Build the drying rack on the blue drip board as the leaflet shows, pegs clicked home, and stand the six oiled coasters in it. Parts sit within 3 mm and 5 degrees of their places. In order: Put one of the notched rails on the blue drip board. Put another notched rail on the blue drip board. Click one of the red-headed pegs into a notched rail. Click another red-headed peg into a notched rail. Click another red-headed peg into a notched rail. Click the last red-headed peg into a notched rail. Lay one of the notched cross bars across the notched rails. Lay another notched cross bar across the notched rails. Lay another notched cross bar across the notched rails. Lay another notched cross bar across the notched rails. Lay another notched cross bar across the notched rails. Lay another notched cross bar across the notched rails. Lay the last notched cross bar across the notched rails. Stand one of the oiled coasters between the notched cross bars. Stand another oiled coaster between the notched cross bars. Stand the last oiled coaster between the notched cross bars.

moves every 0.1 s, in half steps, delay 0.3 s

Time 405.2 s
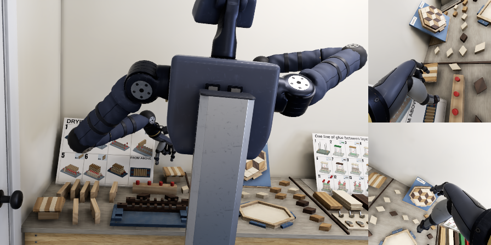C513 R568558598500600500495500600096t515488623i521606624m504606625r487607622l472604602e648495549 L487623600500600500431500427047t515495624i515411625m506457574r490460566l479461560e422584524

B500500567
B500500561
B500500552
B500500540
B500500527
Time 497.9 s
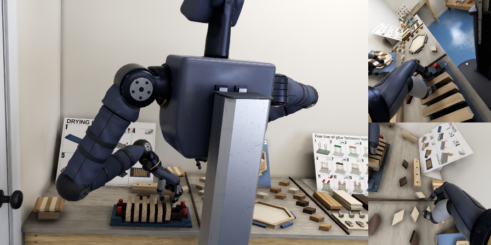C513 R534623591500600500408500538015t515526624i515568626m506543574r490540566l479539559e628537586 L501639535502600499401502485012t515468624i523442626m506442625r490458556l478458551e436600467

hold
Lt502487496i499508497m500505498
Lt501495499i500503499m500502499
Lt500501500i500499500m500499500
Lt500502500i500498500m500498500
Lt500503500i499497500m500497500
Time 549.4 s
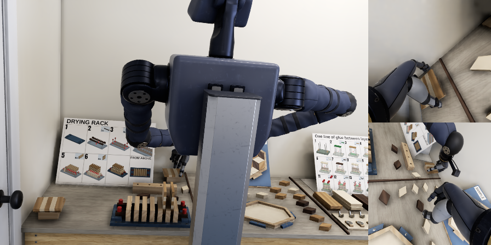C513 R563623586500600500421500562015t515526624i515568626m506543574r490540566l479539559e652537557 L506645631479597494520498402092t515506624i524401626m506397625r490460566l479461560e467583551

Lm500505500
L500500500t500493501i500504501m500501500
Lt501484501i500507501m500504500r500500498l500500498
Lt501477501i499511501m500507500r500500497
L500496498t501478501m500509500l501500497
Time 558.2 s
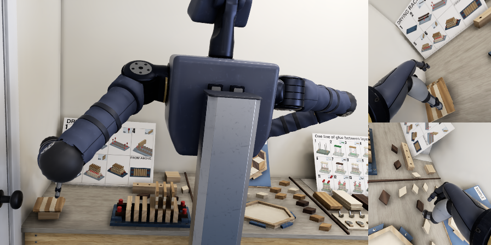C513 R563623586500600500421500562015t515526624i515568626m506543574r490540566l479539559e652537557 L401631524489599505523508403096t516512623i524394624m506394625r490459566l479461560e442568427

L500508494e520518508
L500502498e510510506
L500500500498500500500e502504502
L500500500
hold
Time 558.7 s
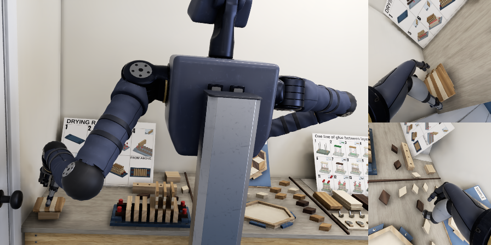C513 R563623586500600500421500562015t515526624i515568626m506543574r490540566l479539559e652537557 L398636519479598494524499403096t516512623i524394624m506394625r490459566l479461560e453580431

L500502500
L498514500e516516510
L496526500500498500500e528532522
L496526500e526530520
L496516502e518522516
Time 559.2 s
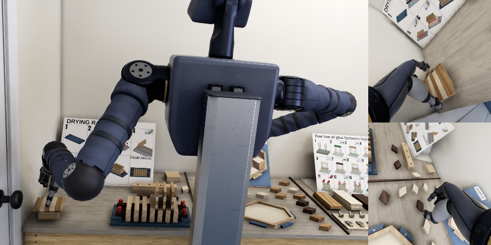C513 R563623586500600500421500562015t515526624i515568626m506543574r490540566l479539559e652537557 L398637519479597493524498403096t516512623i524394624m506394625r490459566l479461560e454580431

L496508508e510520518
L496502516e504520522
L494500518
L496500514
L498500508
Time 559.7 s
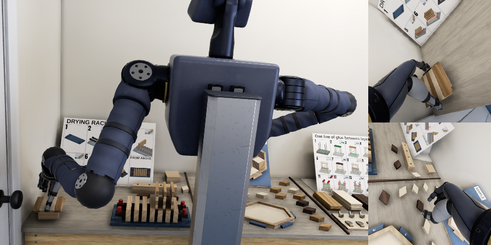C513 R563623586500600500421500562015t515526624i515568626m506543574r490540566l479539559e652537557 L397642520479597493525498403096t516512623i524394624m506394625r490459566l479461560e459587437

L500500502
L508500496
L518500494
L528500498
L532498502t499496501i500508501m500504500
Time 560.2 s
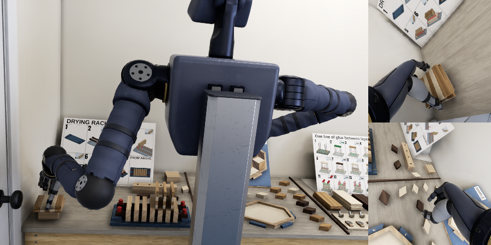C513 R563623586500600500421500562015t515526624i515568626m506543574r490540566l479539559e652537557 L396642522479597492525498403096t516512623i524394624m506394625r490459566l479461560e458590440

L524500502t499495501i500510501m500505500
L510500502m500505500
Lt500494500i500507500m500505500
Lt500494500i500507500m500505500
Lt500499500i500502500m500505500
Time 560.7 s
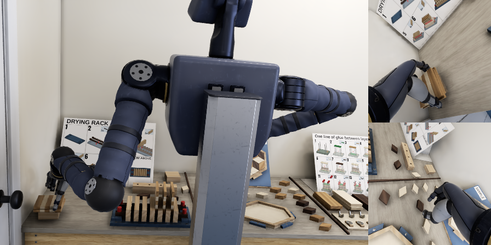C513 R563623586500600500421500562015t515526624i515568626m506543574r490540566l479539559e652537557 L403642522479597493525498403093t515508624i524402625m506398625r490459566l479461560e464590439

Lm500505500
Lm500505500
Lm500505500
Lt500492502i500505501m500502500
L500496500t500483502i499508501m500504500r500500498l500500498
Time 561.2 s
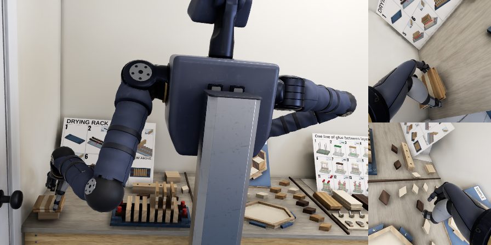C513 R563623586500600500421500562015t515526624i515568626m506543574r490540566l479539559e652537557 L403642522479597493525498403088t515507624i524405625m506404625r490459566l479461560e464590439

L504478500502500494500t500476502i499511501m500508500r500500497l501500497e486490490
L512454500504500486500i499512501m500509500e476482484
L540440504506502470500m500510500r500500497l501499497e486492494
L568436508508504454500i499513501r500500497e498504506
L586440512510504448500t501480502l500500498e500504504
L596450514510504446500r500500497l500500498e498494494
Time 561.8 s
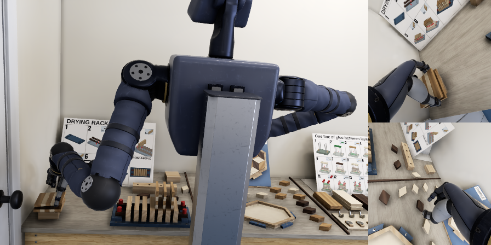C513 R563623586500600500421500562015t515526624i515568626m506543574r490540566l479539559e652537557 L404637522484599494525498403084t514504624i524406625m506405625r490459563l479461557e462588437

L602460512510504444500e498488488
L606466512510504444500t502479502r500499497l500499498e510494490
L608474514510504446500
L608480514510504446500
L610486516510504444500t501478502r499499498l500499498
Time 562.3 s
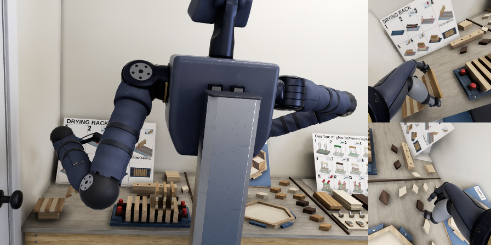C513 R563623586500600500421500562015t515526624i515568626m506543574r490540566l479539559e652537557 L430622526531595503520497402084t514505624i524406625m506406625r490459559l479460554e462587436

L612492516510504444500e526492488
L610504516512504446500e496472472
L600518512510504448500e478472474
L572530506506502460500e478484488
L542534504504500474500e482494498
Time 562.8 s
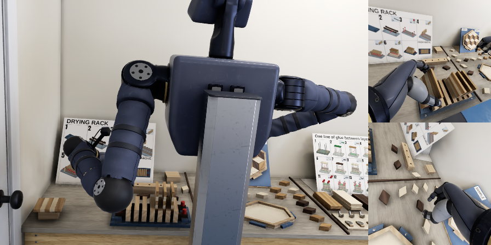C513 R563623586500600500421500562015t515526624i515568626m506543574r490540566l479539559e652537557 L462615530574567509514498401084t515505624i524406625m506406625r490458556l478459551e470588435

L518524502502500488500e482496500
L506512500500500496500e482496498
Le482494496
Le484492496
L500500500
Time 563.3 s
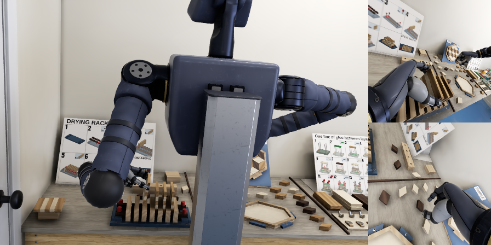C513 R563623586500600500421500562015t515526624i515568626m506543574r490540566l479539559e652537557 L479621532591540510511500401084t515505624i524406625m506406625r490458556l478458551e465584432

hold
hold
hold
L518504504498498506500
L534510508494498512500t500479502r500499500
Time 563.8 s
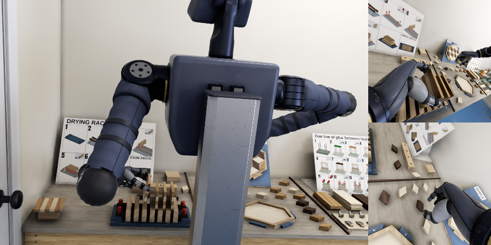C513 R563623586500600500421500562015t515526624i515568626m506543574r490540566l479539559e652537557 L480621532591539510511499401084t515505624i524406625m506406625r490458556l478458551e462582431

L526510506
L512506502498500504500
L506506500
L504506500500500498500
L496510498502500492500
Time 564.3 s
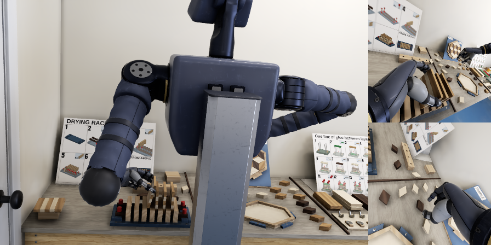C513 R563623586500600500421500562015t515526624i515568626m506543574r490540566l479539559e652537557 L485623533589545509512497401084t514505624i524406625m506406625r490457556l478458551e463582431

L488512498502500486500
L484516498502500478500
L482520498504500474500
L484518498504500478500
L490514500502500486500
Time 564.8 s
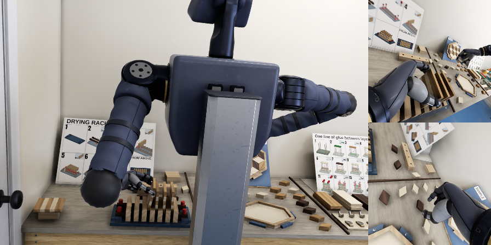C513 R563623586500600500421500562015t515526624i515568626m506543574r490540566l479539559e652537557 L484626533592538510512497401084t514505624i524407625m506406625r490457556l478458551e464584432

L496508500
L498504500500500498500
hold
hold
hold
